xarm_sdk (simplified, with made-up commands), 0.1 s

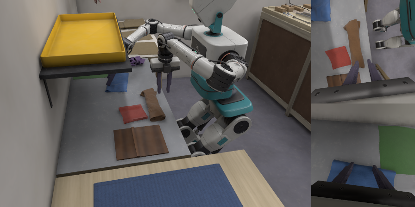R 630 -196 18, 45 -6 -89, -13 -99 0, 75. L 382 184 141, 0 -7 -100, -100 2 0, 33. Base. Camera 657 1172 756, -19 -80 -56, -97 22 1
right.set_servo_cartesian([630.2, -196.3, 18.3, 180.0, -27.2, -7.6])
right.set_gripper_position(496)
left.set_servo_cartesian([381.8, 183.7, 140.6, 179.9, -4.1, -91.1])
left.set_gripper_position(222)
base.move(0.0, 0.0, 0.0)

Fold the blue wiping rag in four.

right.set_servo_cartesian([630.1, -196.2, 17.4, 179.9, -27.2, -7.6])
right.set_gripper_position(449)
